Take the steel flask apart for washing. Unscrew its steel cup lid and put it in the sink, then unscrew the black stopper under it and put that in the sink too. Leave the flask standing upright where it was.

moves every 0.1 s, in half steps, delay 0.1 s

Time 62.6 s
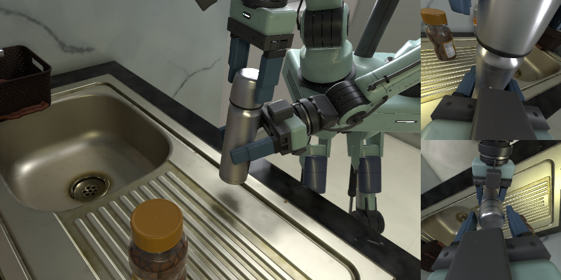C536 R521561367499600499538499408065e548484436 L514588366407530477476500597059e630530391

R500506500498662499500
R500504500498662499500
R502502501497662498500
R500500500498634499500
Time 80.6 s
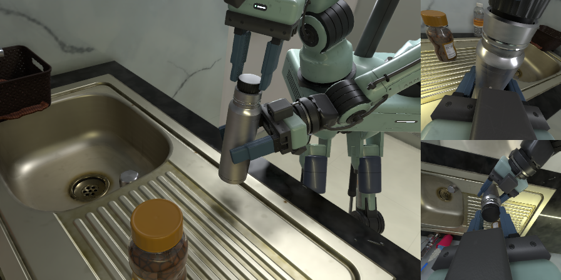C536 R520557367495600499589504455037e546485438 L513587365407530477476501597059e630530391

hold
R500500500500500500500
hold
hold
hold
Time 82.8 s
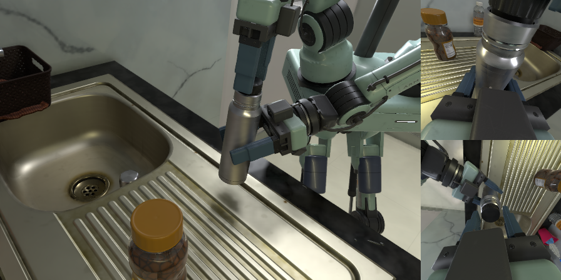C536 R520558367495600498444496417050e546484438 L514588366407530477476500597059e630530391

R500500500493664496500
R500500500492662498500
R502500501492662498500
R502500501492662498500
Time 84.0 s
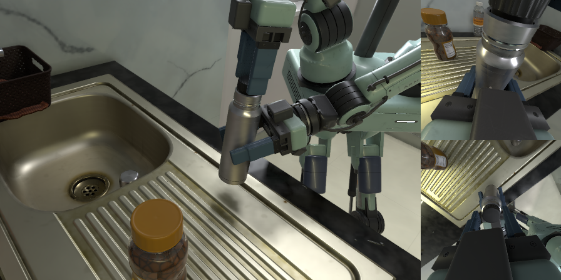C536 R520558367495600498485501599050e547484438 L514588366407530477476500597059e630530391

hold
hold
R499500502500500500460
R500500500500500500460
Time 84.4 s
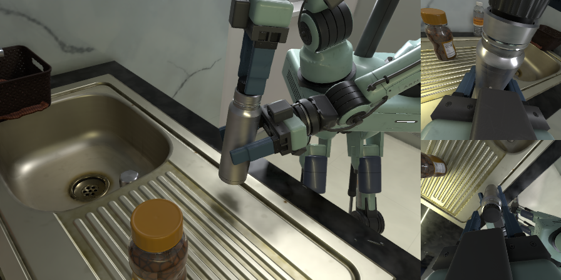C536 R521558367495600498492502600050e547484438 L514588366407530477476500597059e630530391

R500500500500500500460
hold
R500500500502486501500
R500500500503444502500
R500498500505400503500
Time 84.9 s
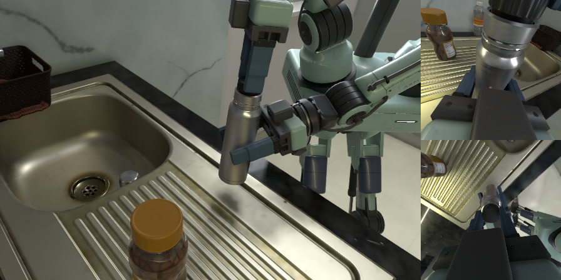C536 R520558367495600498491502600037e547484438 L514588366407530478476500597059e630530391

R500498500507364504500
R500498500507348504500
R500500500507340504500
R500500500509338505500
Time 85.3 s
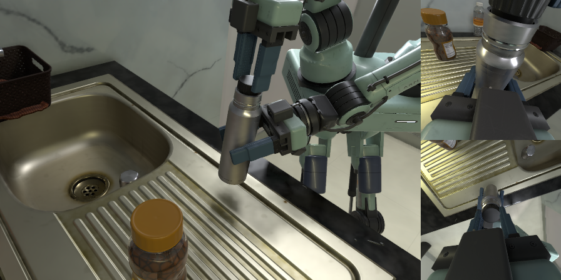C536 R521558367496600498439499579037e547484438 L513588366407529478476499597059e630530391

R499500502509336505500
R499500502508336507500
R497500501508336507500
R497498501508338507500
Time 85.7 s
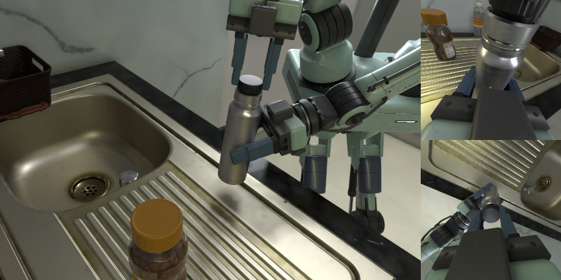C536 R521558367497600498400497508037e547484438 L513588366407529477476500597059e630531391

R498498499508338507500
R498498499505338507500
R498500499505336507500
R500500500506336506500
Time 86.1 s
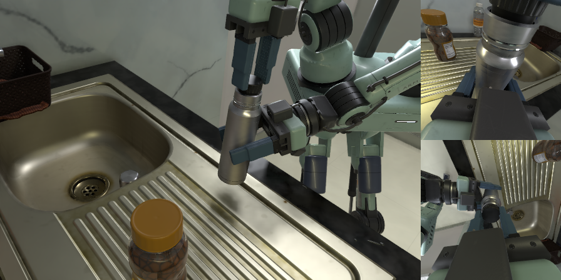C536 R521558367496600499427496432037e547484437 L513588366407530477476500597059e630530391

R500500500507336504500
R500500500507338504500
R500498500508338502500e492502502
R500498500507338504500
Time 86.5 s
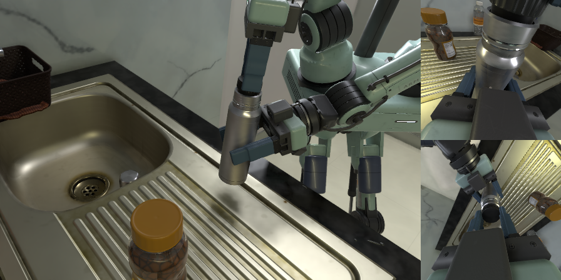C536 R521558367495600498502498400037e547484438 L514588366407530477476500597059e630530391

R500498500509336505500
R500498500507348504500
R500492500505390503500
R500488500
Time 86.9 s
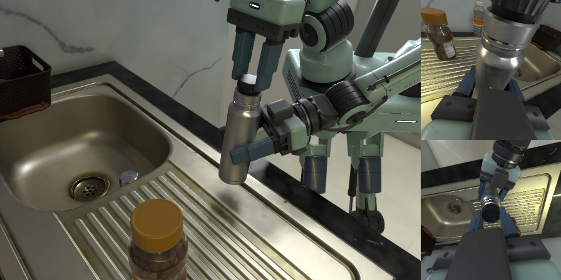C536 R521558367495600498574503433037e546485438 L513588366407530478476500597059e630530391

R500488500
hold
hold
hold
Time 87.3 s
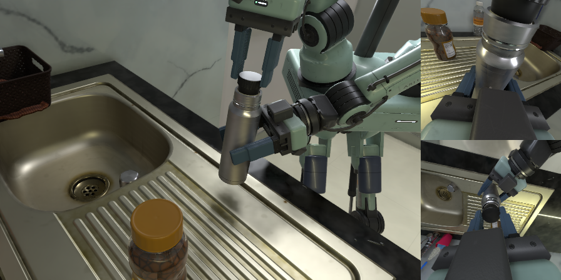C536 R521556367495600498590503456037e545485439 L514588366407530478476500597059e630530391

hold
R500488500500504500500
R499474502500510500500
R492462502498520499500
R481458505498530499500
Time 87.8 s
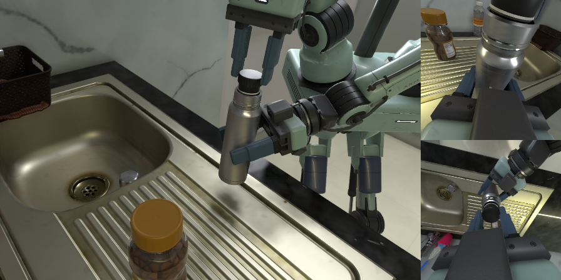C536 R521555367495600498589503455037e545485439 L514588366407530478476500597059e630530391

R463468508497540501500
R447482511497548501500
R436496514496552502500
R431504515495554501500
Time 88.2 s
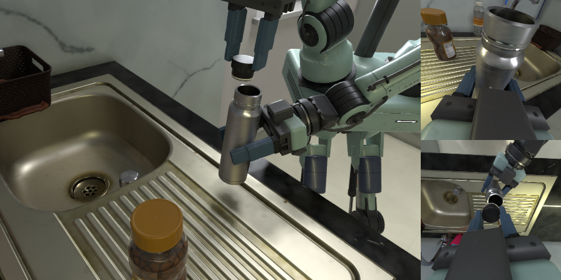C536 R516550368495600498580503440037e545485440 L514588366407530477476500597059e630530391

R428508516495554501500
R426510515495554501500
R426510515495554501500
R425514514495556501500
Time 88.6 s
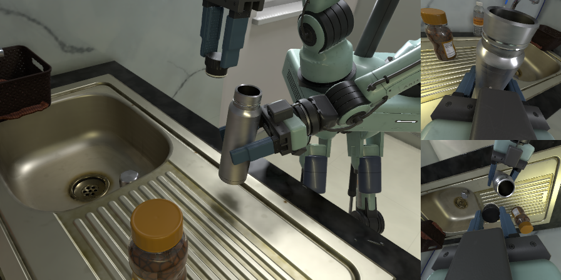C536 R506550370494600497560501420037e546485438 L514588366407530477476500597059e630530391

R419524515493554500500
R414540517496552500500
R403564520496550500500
R395582522496548500500
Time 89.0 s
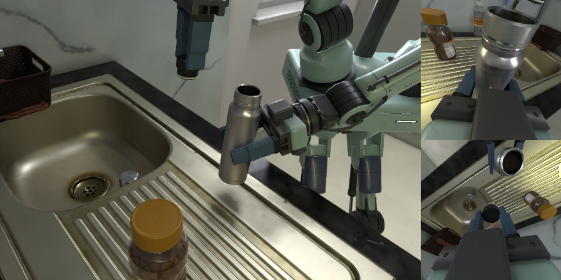C536 R494553373493600496535499407037e547486431 L514588366407530477476500597059e630530391

R387598522496548500500
R384606525496546500500
R381610525496546500500
R381610525496546500500
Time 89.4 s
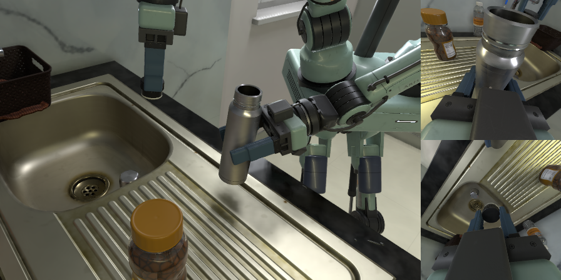C536 R479566376492600496511497401037e546493417 L514588366407530477476500597059e630530391

R383610526496546500500
R384610525497546498500
R389614523497544498500e410624468
R397618521495542497500e412628481
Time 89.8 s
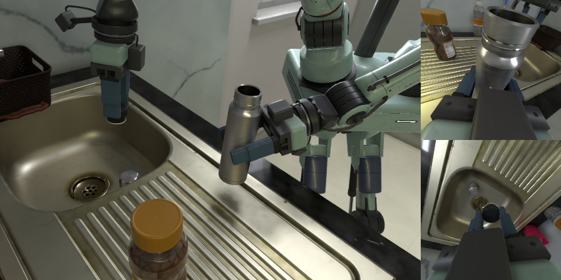C536 R461583379492600496487495401037e534508407 L514588366407530477476500597059e630530391

R416628516496534500500
R440636511496526500500
R465646505497518501500
R481652501
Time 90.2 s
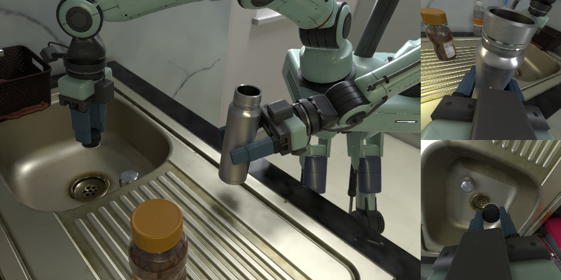C536 R447601382492600496468494405037e522526405 L513588366407530477476500597059e630530391

R490656497500508500500
R495656497500506500500
R497646498e477602496
R498630499e482594499
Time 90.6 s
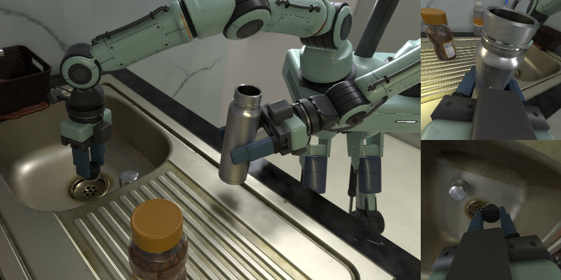C536 R444624382492600496463494407037e517540404 L514588366407530477476500597059e630530391

R498600499
R498570499
hold
R500518500
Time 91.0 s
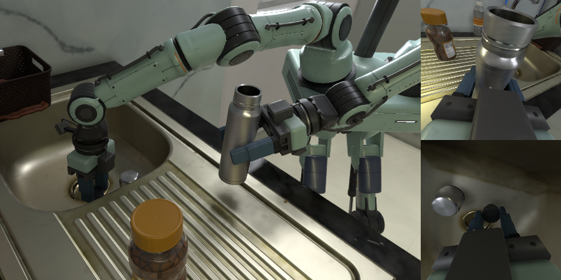C536 R444641382492600496462494408037e515553404 L514588366407530477476500597059e630530391

hold
hold
hold
hold
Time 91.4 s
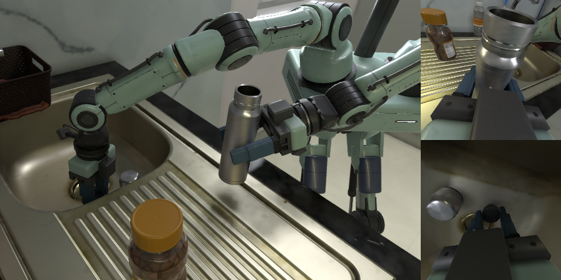C536 R444643382492600496462493408037e515555404 L514588366407530477476500597059e630530391

R500502500
R500506500
R500512500
R500516500
R500516500
R500516500
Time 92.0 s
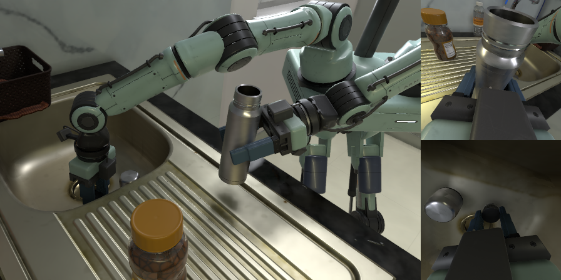C536 R444645382492600496462493408037e514556404 L514588366407530477476500597059e630530391

R500516500
R500518500500502500500
R500500500500500500500 L500500500
hold
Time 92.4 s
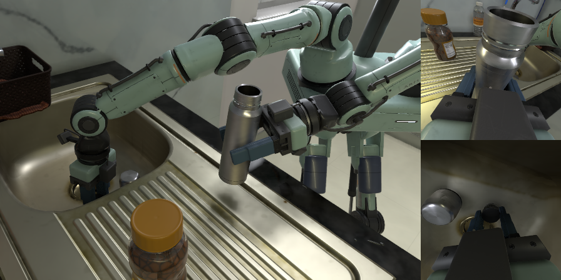C536 R444646382492600496462493408037e514557405 L514588366407530477476500597059e630530391

hold
hold
hold
hold
R500500500500502500514
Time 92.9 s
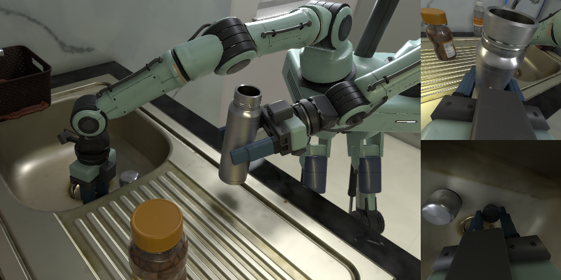C536 R444646382492600496462493408037e514557405 L514588366407530477476500597059e630530391

hold
R500498500
R500486500
R500468500
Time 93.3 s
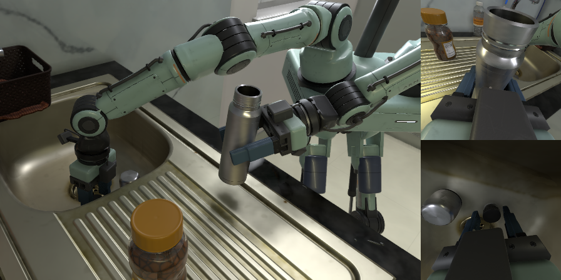C536 R444646382492600496462493408051e514557404 L514588366407530477476500597059e630530391

R503434499
R506398501498502499515
R517366498498514499500
R532350498497530498500
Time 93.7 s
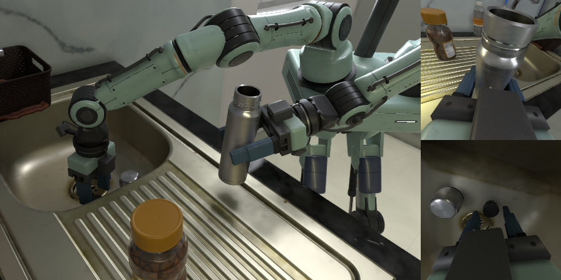C536 R444639382492600496461493408053e515551404 L513588366407530477476500597059e630530391

R553346492495554497500e565370476
R572346489495574497500
R585350485493590496500
R592350482492600493500
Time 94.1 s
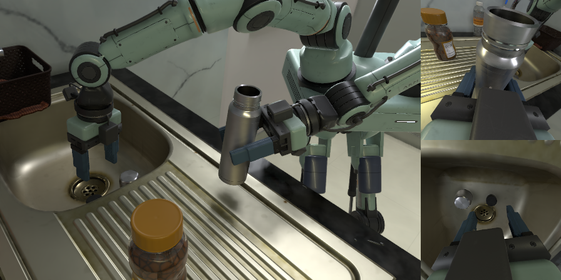C536 R450617381492600495443492418066e523532401 L513588366407530477476500597059e630530391

R595352484492604493500
R596354482492606493500e599396505
R596354482492606493500e601404510
R596354482492606493500e600414515
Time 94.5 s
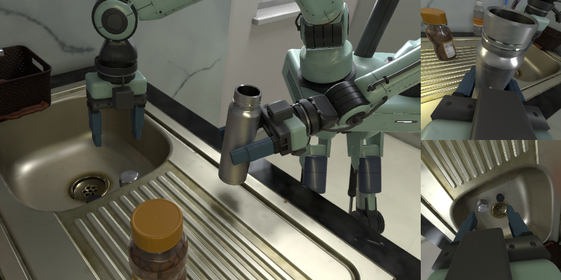C536 R464594378492600495410491457066e537513400 L513588366407530477476500597059e630530391

R596352482492606493500e598424518
R596354482491608495500e597436520
R603364479491610495500e604448512
R613380478492616498500e615464502
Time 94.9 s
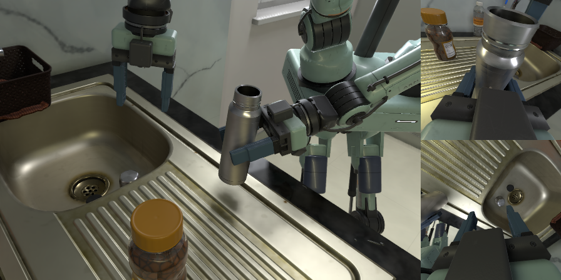C536 R478573376492600495401492510066e552501402 L513588366407530477476500597059e630530391

R629408473492624498500e634484485
R644434468490632501500e656506471
R654456467489634503500e667526463
R654468467488632505500e666542465
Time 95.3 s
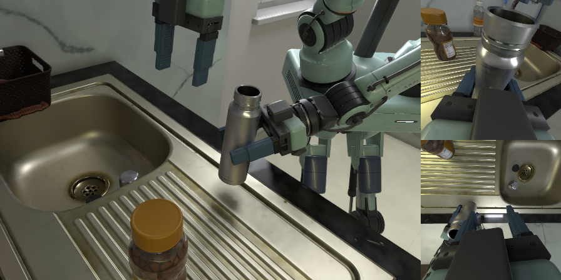C536 R495558372491599496425495566066e571497401 L513588366407530477476500597059e630530391

R632478473490612506500e641546473
R601486478491588504500e606544481
R564492486494556503500
R535496492
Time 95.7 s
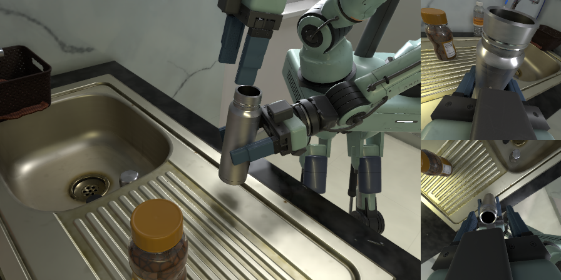C536 R516553368486599498477499597066e593502397 L514588366407530477476500597059e630530391

hold
hold
hold
hold
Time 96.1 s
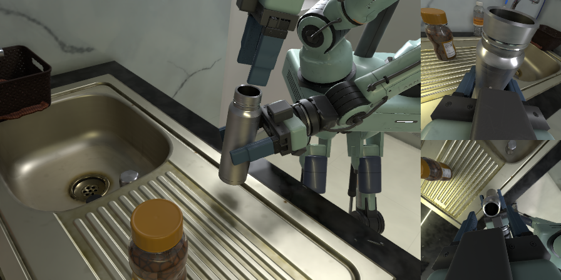C536 R520553367485599498490501599066e598505396 L514588366407530477476500597059e630530391

R500512500
R500526500
R502546501
R502556501503498499500
R502552501
